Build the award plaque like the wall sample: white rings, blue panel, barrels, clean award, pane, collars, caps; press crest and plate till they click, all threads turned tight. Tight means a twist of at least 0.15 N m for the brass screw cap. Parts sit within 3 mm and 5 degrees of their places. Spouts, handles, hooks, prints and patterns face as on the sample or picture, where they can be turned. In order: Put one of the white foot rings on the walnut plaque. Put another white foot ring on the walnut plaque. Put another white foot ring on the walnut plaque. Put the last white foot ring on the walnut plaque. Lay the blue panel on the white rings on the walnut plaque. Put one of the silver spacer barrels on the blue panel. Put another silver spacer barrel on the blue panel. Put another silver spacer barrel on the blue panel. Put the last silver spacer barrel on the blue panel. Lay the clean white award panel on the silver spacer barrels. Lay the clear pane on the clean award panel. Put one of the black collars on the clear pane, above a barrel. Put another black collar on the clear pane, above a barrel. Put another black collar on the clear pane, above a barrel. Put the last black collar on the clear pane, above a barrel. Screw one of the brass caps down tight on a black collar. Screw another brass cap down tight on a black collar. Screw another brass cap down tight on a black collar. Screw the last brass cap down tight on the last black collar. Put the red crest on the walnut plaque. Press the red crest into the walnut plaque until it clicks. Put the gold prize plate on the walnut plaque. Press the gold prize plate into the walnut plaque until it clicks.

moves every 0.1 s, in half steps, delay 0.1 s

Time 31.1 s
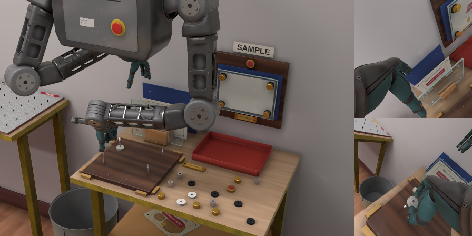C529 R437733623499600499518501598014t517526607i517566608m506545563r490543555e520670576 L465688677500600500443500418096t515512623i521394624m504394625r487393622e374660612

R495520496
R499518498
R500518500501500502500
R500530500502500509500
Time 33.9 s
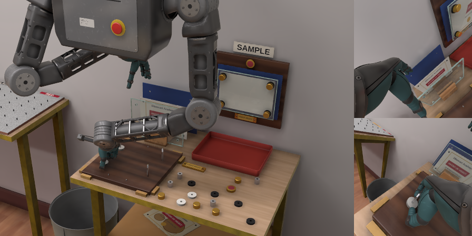C529 R435749622486599502518500598017t516524606i517569606m506544571r490540563e522670577 L465688677500600500443500418096t515512623i521394624m504394625r487393622e374661612

R518438491500508500500t500494501i499506502
R548446474499522498500r500500503e534490466
R572464460498532497500e539484455
R584480451499538496500i500501500e540480450
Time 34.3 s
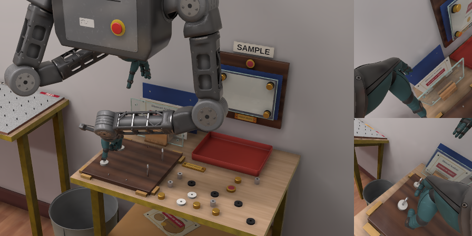C529 R441738619486599503527501596024t516519606i516574608m506544574r490540566e527669573 L465689677500600500443500418096t515512623i521394624m504394625r487393622e374661612

R588492450499540496500e537478449
R588496450498540494500e535478450
R589496452496540495500e535476453
R586498452496540495500e534474456
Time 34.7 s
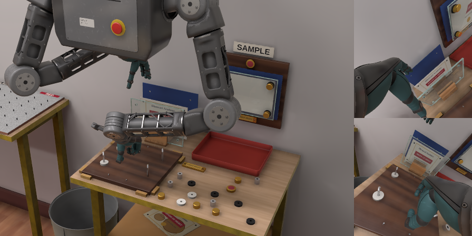C529 R459736610490599504552501586025t517519606i516574608m506544574r490540566e535664563 L465689677500600500443500418096t515512623i521394624m504394625r487393622e374661612

R588500450498542497500e534472459
R588500450498540497500e534470462
R588500450496540495500e533468464
R586502452496540495500e533468467
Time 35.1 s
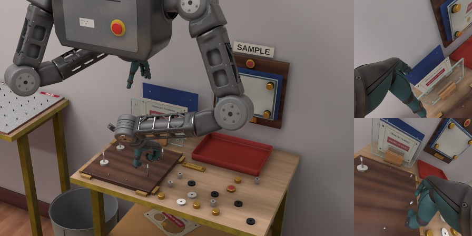C529 R477735600493600505574502568025t517519606i516574608m506544574r490540566e542659555 L465688677500600500443500418096t515512623i521394624m504394625r487393622e374661612

R585508453496540495500e531470471
R585516453498540497500e529470475
R583526454496540498500e527472479
R583534454496540498500e522476483
